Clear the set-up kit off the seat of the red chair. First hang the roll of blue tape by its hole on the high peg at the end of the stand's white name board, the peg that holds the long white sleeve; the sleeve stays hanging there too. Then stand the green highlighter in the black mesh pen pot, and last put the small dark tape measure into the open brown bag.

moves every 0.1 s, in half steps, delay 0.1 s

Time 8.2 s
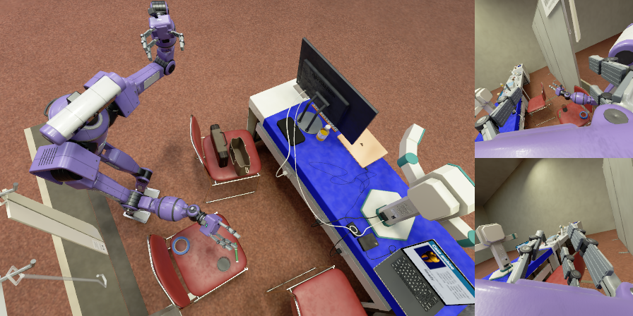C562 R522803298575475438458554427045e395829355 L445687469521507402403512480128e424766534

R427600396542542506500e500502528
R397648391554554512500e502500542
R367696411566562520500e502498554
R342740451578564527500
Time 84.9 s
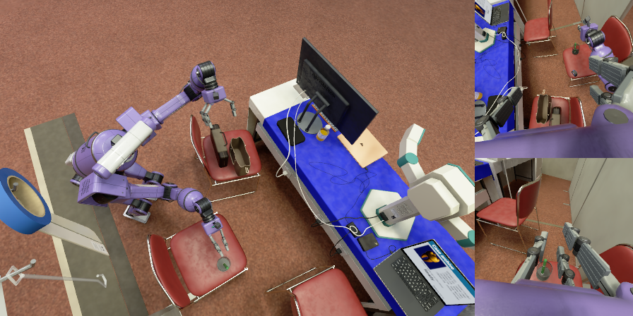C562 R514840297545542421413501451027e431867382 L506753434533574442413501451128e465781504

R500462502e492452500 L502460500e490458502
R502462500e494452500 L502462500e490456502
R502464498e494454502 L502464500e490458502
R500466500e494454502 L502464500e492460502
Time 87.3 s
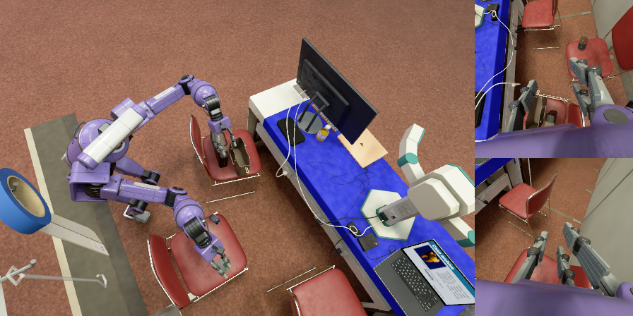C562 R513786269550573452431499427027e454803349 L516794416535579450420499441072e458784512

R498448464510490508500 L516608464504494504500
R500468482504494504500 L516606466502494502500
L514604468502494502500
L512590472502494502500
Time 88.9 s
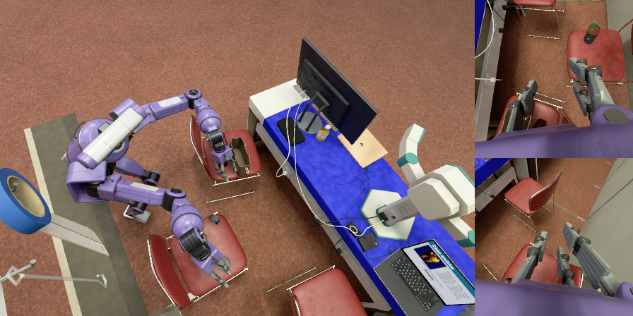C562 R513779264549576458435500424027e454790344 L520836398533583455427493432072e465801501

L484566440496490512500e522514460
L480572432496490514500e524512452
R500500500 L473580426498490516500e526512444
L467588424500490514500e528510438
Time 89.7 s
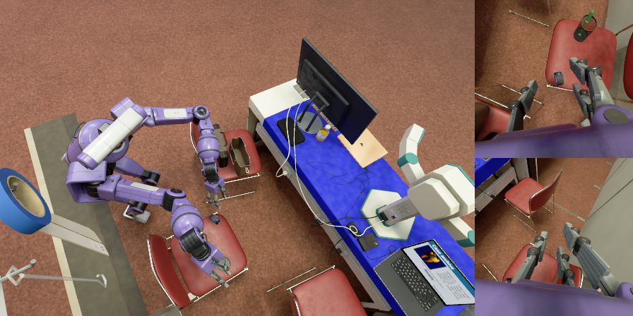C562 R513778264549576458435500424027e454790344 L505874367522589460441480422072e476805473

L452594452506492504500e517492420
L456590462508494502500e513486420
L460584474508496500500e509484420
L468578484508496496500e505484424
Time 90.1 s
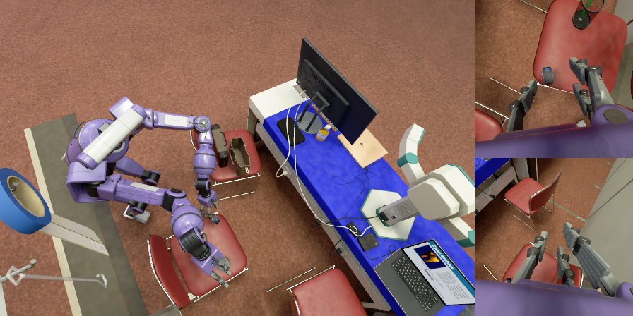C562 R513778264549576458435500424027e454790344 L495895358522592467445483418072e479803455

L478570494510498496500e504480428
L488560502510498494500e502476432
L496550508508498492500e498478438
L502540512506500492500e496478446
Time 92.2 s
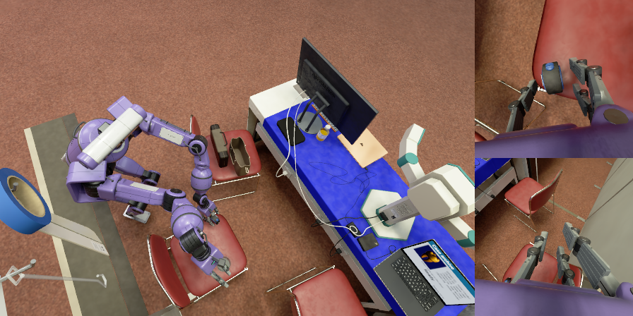C562 R513779264549576458435500424027e454790344 L500927358533591476441500419072e475806426

hold
hold
L500500500500500500460
L500500500500500500460
L500500500500500500460
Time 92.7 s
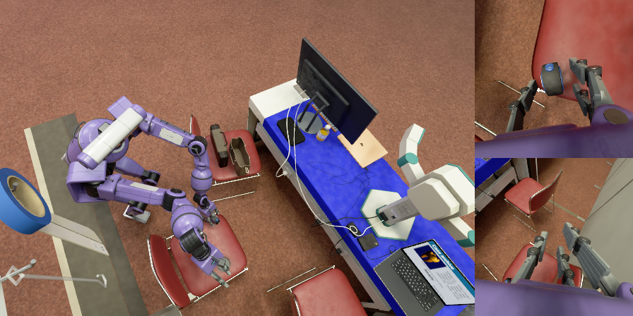C562 R513779264549576458435500424027e454790344 L500927358533591476441500419072e475806426

L500500500500500500460
L500500500500500500460
L500500500500500500464
hold
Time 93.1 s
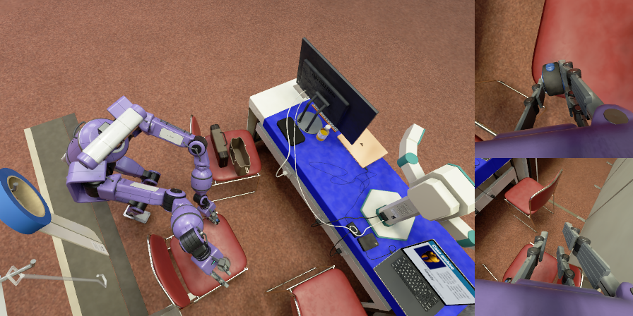C562 R513778264549576458435500424027e454790344 L500927358533591476441500419032e475806426

hold
hold
hold
L504468498
L506434498e514442508
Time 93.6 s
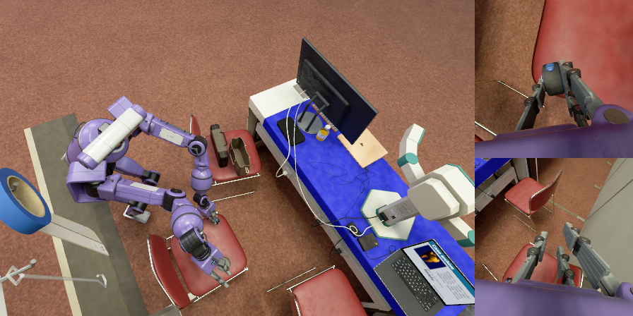C562 R513779264549576458435500424027e454790344 L500927358533591476441500419032e476804427

L512408496e514416506
L510396498
L514388496
L512388496e504412518
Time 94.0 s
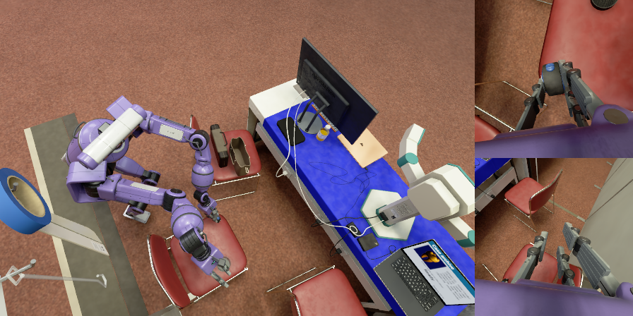C562 R513778264549576458435500424027e454790344 L502906358533591476441500419032e479785430

L514388500e498406514
L516390508502502500500
L522392524504504502500
L526398540504506504500
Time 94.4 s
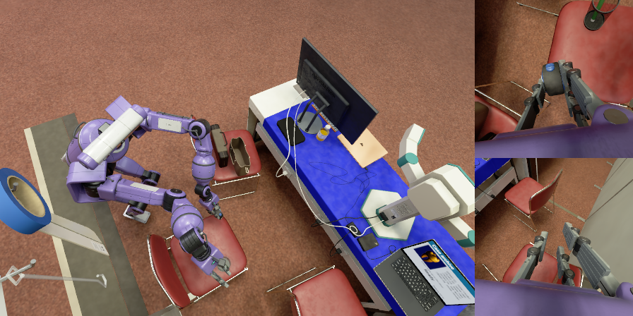C562 R513779264549576458435500424027e454790344 L505882359532592477440501420032e478766437

L532414562504510504500e492438568
L537434584506514504500e491450584
L539458600508518506500e493474594
L539478610510518508500e495496590
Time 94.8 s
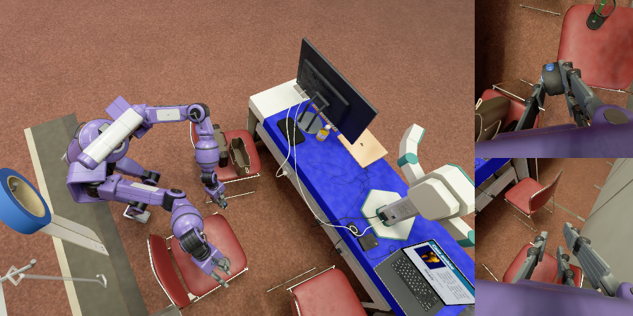C562 R513779264549576458435500424027e454790343 L512865374527594478433502426032e476756455

L539496614510518508500e493508590
L537506616510518506500e491514584
L537512616510518506500
L537512616512518508500
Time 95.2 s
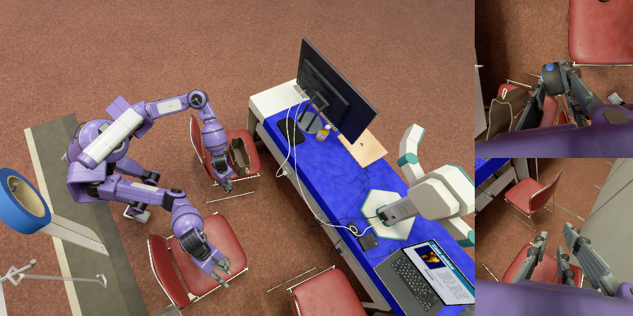C562 R513778264549576458435500424027e454790344 L521865400519597482423503436032e474759474

L537512616512518508500
L537512616510518506500
L537514616510518506500e486520546
L535514616510518506500e490518534
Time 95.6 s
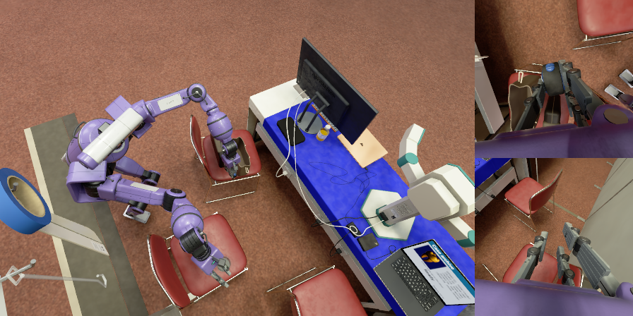C562 R513779264549576458435500424027e454790344 L529868426511599488415503448032e472765486

L535512614510518506500e492522530
L537512614512518506500e494522522
L535512612512518506500e498524516
L533512606510518506500e498526510
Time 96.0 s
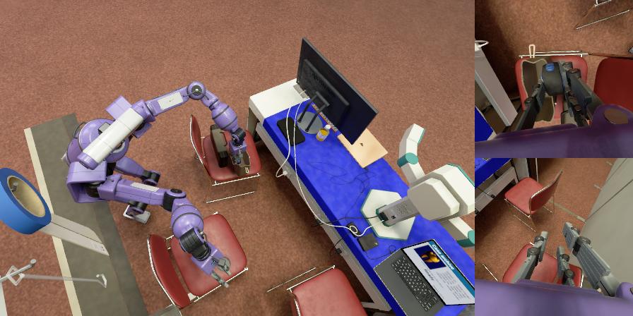C562 R513778264549576458435500424027e454790344 L537872451504600495408501461032e470770492

L529510590508516504500e502526506
L522506568506512504500e500516500
L510502538506506502500
hold
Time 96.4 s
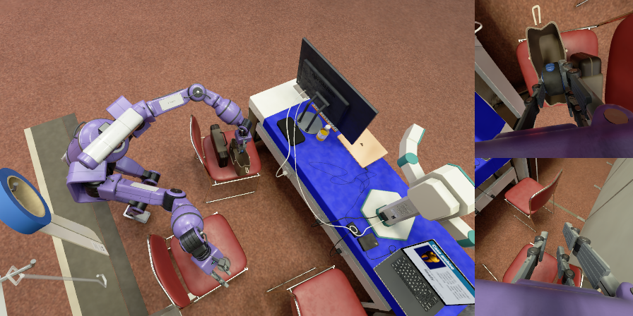C562 R513779264549576458435500424027e454790344 L542874470499600499404499471032e471774492

hold
L500498498
L500502500
R500500500 L500524500
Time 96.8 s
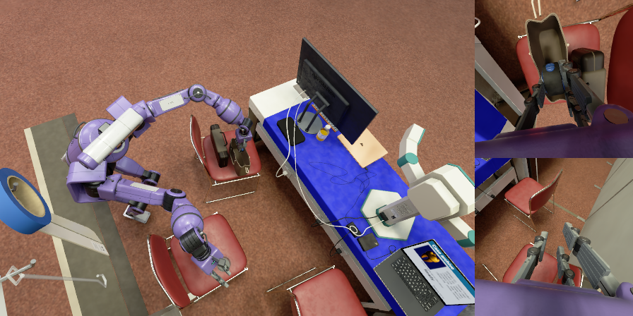C562 R513778264549576458435500424027e454790344 L543874470500600500404500471032e471774492

L502546498
L502568498
L500580500
L498586502
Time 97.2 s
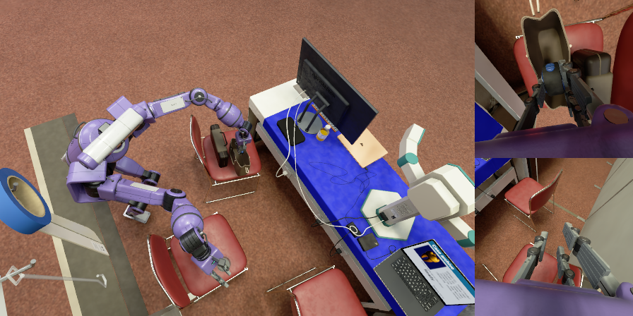C562 R513779264549576458435500424027e454790344 L543886470499600500404499471032e473783488

L500584500
L500582500
L500578500
L500564500
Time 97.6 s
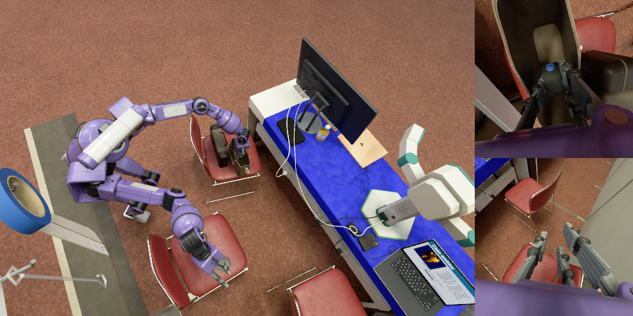C562 R513779264549576458435500424027e454790344 L543905470499600500404499471032e475798483

L500550502
L500536502
L500528500
L500514498
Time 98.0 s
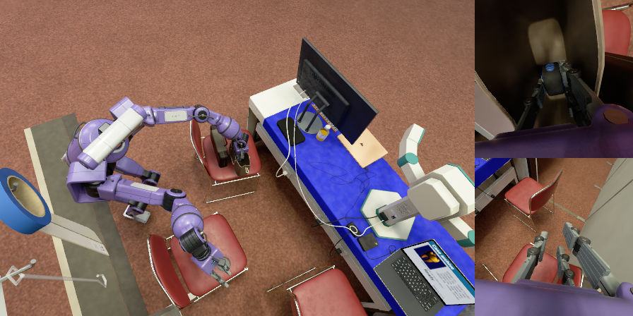C562 R513778264549576458435500424027e454790344 L543916470500600500404500471032e475807479

hold
L500498502
hold
L500500500500500500512
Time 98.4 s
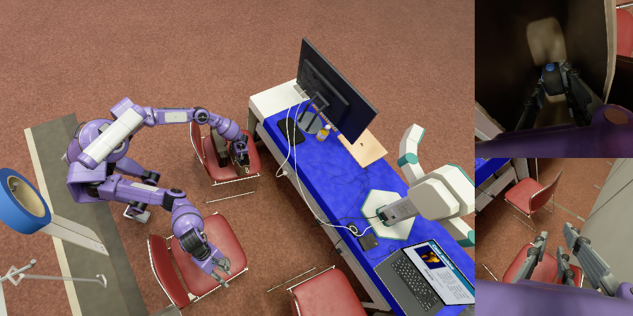C562 R513778264549576458435500424027e454790344 L543918470500600500404500471032e474807479

hold
hold
hold
hold
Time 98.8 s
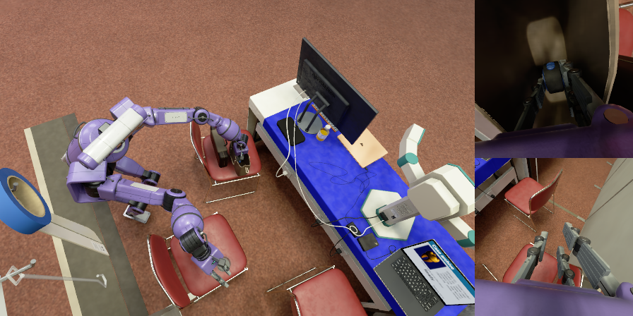C562 R513778264549576458435500424027e454790344 L543918470500600500404500471044e474807479

hold
hold
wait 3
L500496500
L500474500
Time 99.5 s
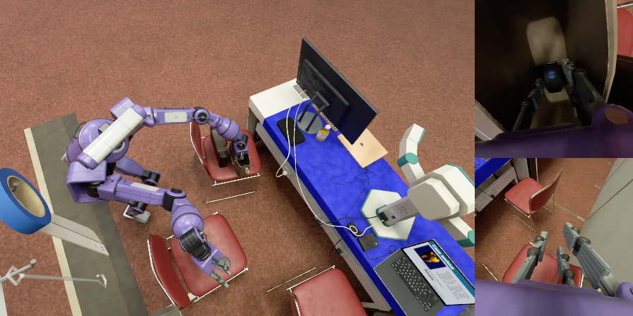C562 R513779264549576458435500424027e454790344 L543918470500600500404500471044e474807479

L500448500e504446518
L500428500
L500416500
L500410500
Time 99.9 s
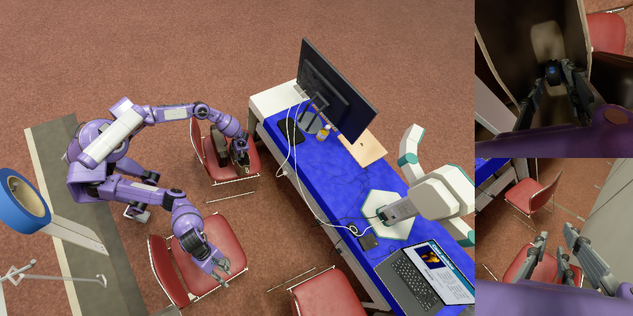C562 R513778264549576458435500424027e454790344 L543905470500600500404501471044e475793485

L500406500
L500400500
L500398500
L500400500e486442518
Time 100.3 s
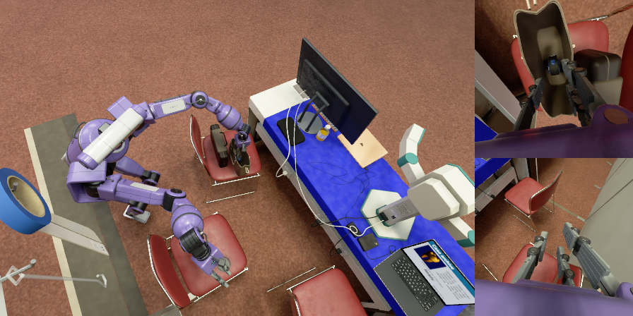C562 R513779264549576458435500424027e454790344 L543883470501600500404501471044e471778491

L500406500e486446514
L500426500e488462510
L500450500
L500476498
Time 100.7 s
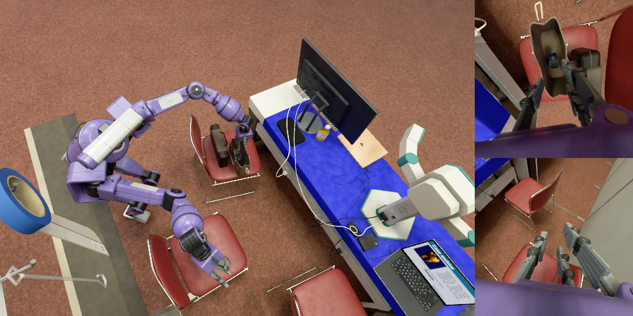C562 R513778264549576458435500424027e454790344 L543865470500600500404500471044e469769494

L500494500
hold
hold
hold
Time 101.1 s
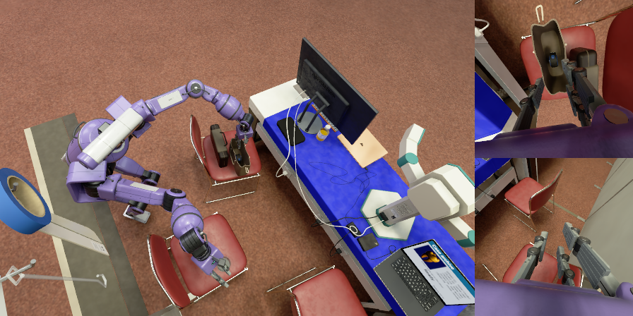C562 R513779264549576458435500424027e454790344 L543863470500600500404500471044e469769494

hold
hold
hold
hold
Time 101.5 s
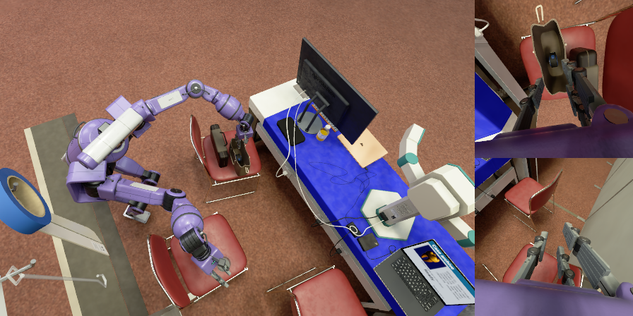C562 R513779264549576458435500424027e454790344 L543863470500600500404500471044e469769494

hold
hold
hold
hold
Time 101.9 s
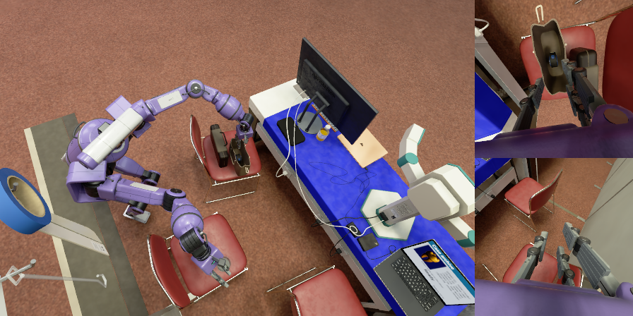C562 R513778264549576458435500424027e454790344 L543863470500600500404500471044e469769494

done
